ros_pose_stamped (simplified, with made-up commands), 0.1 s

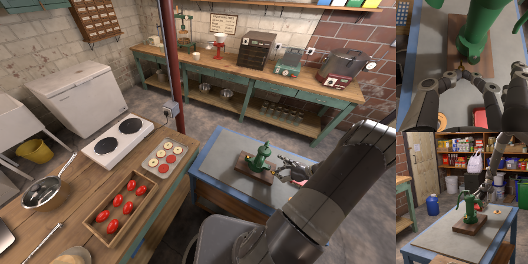R 535 -232 931, 25 51 -82, 94 -34 7, 0, tips 0 -11 175, 30 113 167, 0 9 177, -30 113 167. Base. Camera 17 173 1771, 66 14 -74, 21 -98 0
pose: {position: {x: 0.5351, y: -0.2321, z: 0.9306}, orientation: {x: -0.776, y: -0.555, z: -0.262, w: 0.144}}
gripper: {position: 0.0000}
thumb: {thumb_x: 0.0000, thumb_y: -0.0114, thumb_z: 0.1746}
index: {index_x: 0.0303, index_y: 0.1126, index_z: 0.1669}
middle: {middle_x: 0.0000, middle_y: 0.0088, middle_z: 0.1770}
ring: {ring_x: -0.0303, ring_y: 0.1126, ring_z: 0.1669}
base: {forward: 0.0000, left: 0.0000, turn_left: 0.000}

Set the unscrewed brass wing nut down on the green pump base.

pose: {position: {x: 0.5223, y: -0.2339, z: 0.9025}, orientation: {x: -0.778, y: -0.551, z: -0.263, w: 0.144}}
thumb: {thumb_x: 0.0000, thumb_y: 0.0131, thumb_z: 0.1616}
index: {index_x: 0.0303, index_y: 0.1055, index_z: 0.1719}
middle: {middle_x: 0.0000, middle_y: -0.0285, middle_z: 0.1528}
ring: {ring_x: -0.0303, ring_y: 0.1056, ring_z: 0.1719}
base: {forward: 0.0001, left: 0.0000, turn_left: 0.001}
